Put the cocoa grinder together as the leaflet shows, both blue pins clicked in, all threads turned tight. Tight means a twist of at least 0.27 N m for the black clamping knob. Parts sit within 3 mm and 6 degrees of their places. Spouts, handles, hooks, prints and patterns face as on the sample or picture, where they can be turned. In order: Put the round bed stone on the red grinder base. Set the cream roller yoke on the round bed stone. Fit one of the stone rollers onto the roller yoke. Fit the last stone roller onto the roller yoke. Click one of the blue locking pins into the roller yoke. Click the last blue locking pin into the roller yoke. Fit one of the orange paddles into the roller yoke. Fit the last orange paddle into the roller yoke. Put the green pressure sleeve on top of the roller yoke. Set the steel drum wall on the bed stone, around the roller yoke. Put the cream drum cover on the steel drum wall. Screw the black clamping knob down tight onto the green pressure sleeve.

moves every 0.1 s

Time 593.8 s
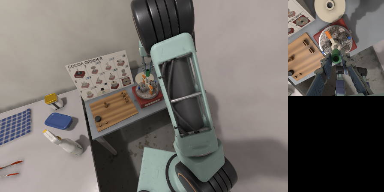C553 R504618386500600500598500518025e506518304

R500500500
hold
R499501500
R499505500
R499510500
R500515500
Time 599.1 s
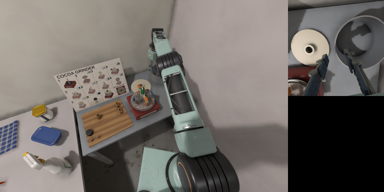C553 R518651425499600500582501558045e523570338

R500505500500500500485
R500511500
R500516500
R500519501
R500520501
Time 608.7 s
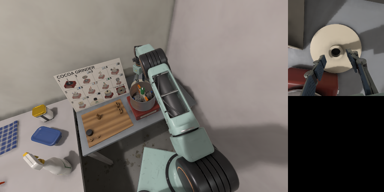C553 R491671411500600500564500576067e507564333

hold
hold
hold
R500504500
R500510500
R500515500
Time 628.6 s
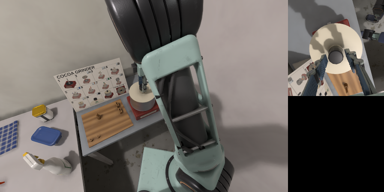C553 R495627362500600500544500410052e500510288

R500500500500446500500
R500500500500446500500
R500500500500446500500
R500500500499446500500
R500500500499446500500
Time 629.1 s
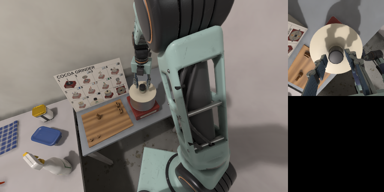C553 R495626362500600500598500482052e507508290

R500500500500446501500
R500500500500445501500e510498502
R500500500500445500500
R499500500500446500500
R500500500500446500500
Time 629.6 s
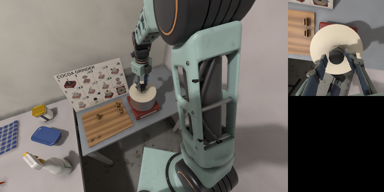C553 R495626362500600500557500582052e514507292

R501500500500446500500
R500500500500446500500
R500500500500446500500
R500500500500445500500
R500500500500445500500
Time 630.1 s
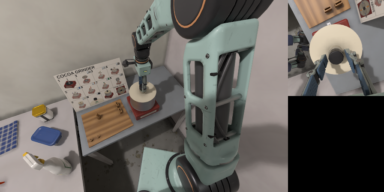C553 R495626362500600500459500591052e521507294

R500500500500446500500e508500504
R500500500500446500500
R499500500500446500500
R501501500500449500500
R500500500500468500500
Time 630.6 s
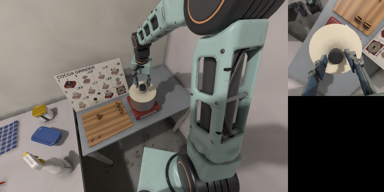C553 R495627362500600500401500517052e526507296

R500500499
hold
R500500500
R500500500500500500481
hold
hold
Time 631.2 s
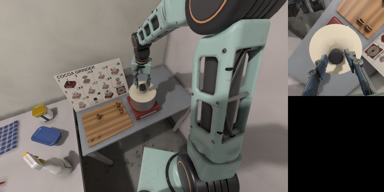C553 R495627362500600500401500514046e527507296

hold
hold
hold
R499500500500504500500
R499500500500523500500
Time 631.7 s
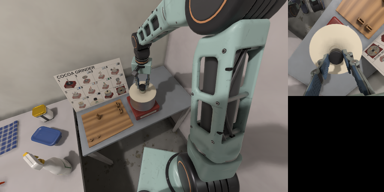C553 R495627362500600500401500516038e527507296

R499500500500544500500
R500500500500553500500
R500500500500554500500e487500495
R500500500500554500500
R500500500500555500500
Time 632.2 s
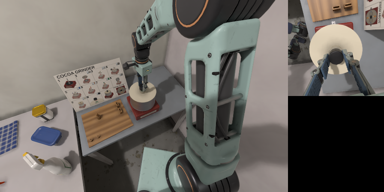C553 R495626362500600500455500589038e521507294

R500500500500555500500
R500500500500554500500
R500500500500554500500
R500500499500554500500e486500495
R500500499500555500500
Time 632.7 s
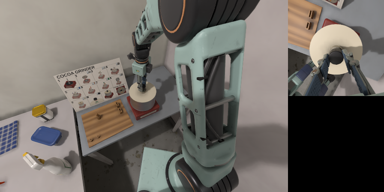C553 R495627362500600500545500589038e515507292

R500500499500555500500
R500500499500555500500
R500500499500554500500
R500500499500554500500
R500500499500554500500
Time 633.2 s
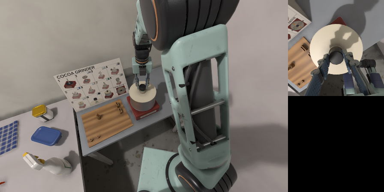C553 R495627362500600500600500496038e509508290

R500500499500554500500e484504495
R499500499500554500500
R499500499500555499500
R499500499500554500500
R499500499500554500500
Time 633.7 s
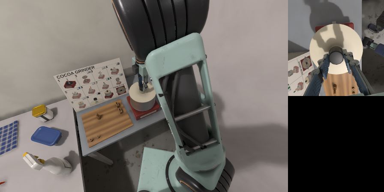C553 R495627362500600500557500418038e501510288

R499500499500554499500
R499500499500555500500
R499500499500555500500e481508496
R499500499500554500500
R499500500500555500500
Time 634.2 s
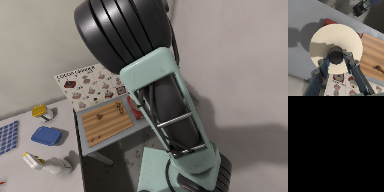C553 R495627362500600500448500414038e491514285

R499500500500554500500
R499500500500554500500
R499500500500554500500
R499500500500550500500e480515497
R500500500500531500500
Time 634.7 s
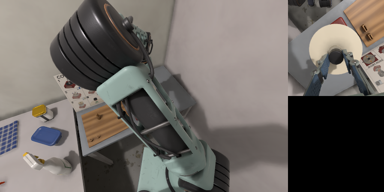C553 R495627362500600500400500498038e481520283

R500500500500511500500
hold
hold
R500500500500500500515
hold
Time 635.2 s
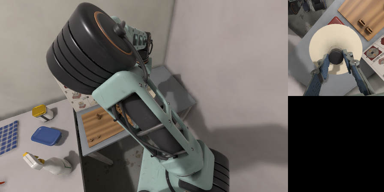C553 R495627362500600500400500508042e480521283

hold
hold
R500500500500496500500
R500500500500477500500
R500500500500457500500
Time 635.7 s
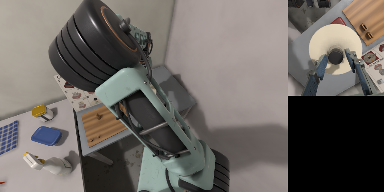C553 R495627362500600500401500484053e482519284

R500500500500447500500
R500500500500445500500
R501500500500445500500
R500500500499445500500
R500499500500446500500
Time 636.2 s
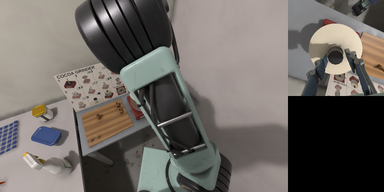C553 R495627362500600500464500407053e492513286

R500500500500446500500e515493503
R500500500500446500500
R500500500499446500500
R500499500499446501500
R500500501500445501500
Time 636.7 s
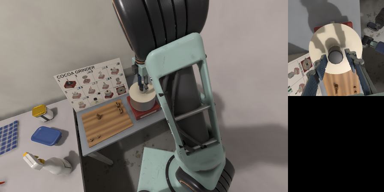C553 R495627362500600499561500421053e501510288

R500500501500445500500
R500500499500446500500e511497503
R500500500500446500500
R500500500500446500500
R500500500500446500500
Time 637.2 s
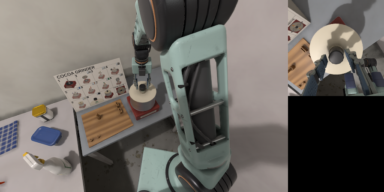C553 R495627362500600500599500513053e509508290

R500500500499446500500
R500500500499446500500
R500500500500446501500
R500500499500446501500e510499502
R500500500500446500500
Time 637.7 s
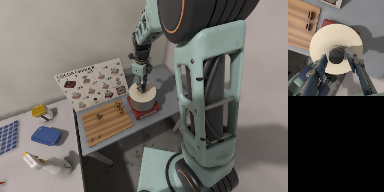C553 R495627362500600500539500592053e515507292

R499500500500446500500
R500500500500445500500
R501500500500445500500
R500500500500446500500
R500500500500446500500
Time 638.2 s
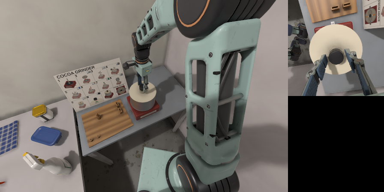C553 R495627362500600500441500580053e522507295

R500500500500446500500
R500500500500445500500e508501504
R500500500500449500500
R500500500500469500500
hold
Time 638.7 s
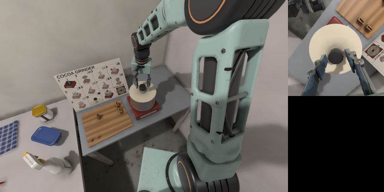C553 R495627362500600500401500514053e527507296

hold
hold
hold
R500500500500500500481
hold
hold
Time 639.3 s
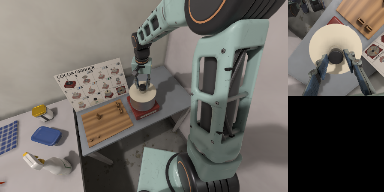C553 R495627362500600500401500513040e527507296

hold
R500500500500504500500
R500500500500523500500
R500500500500543500500
R500500500500553500500
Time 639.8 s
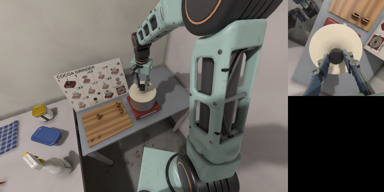C553 R495627362500600500411500546038e525507296

R500500500500554500500
R500500500500554500500
R500500500500555500500
R500500500500554500500e486500495
R500500500500554500500
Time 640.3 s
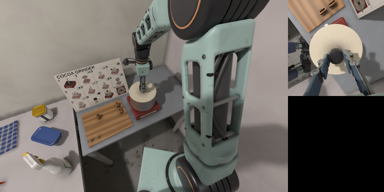C553 R495627362500600500494500600038e519507294

R500500499500555500500
R500500499500555500500
R500500499500554500500
R500500499500555500500
R500500499500555499500
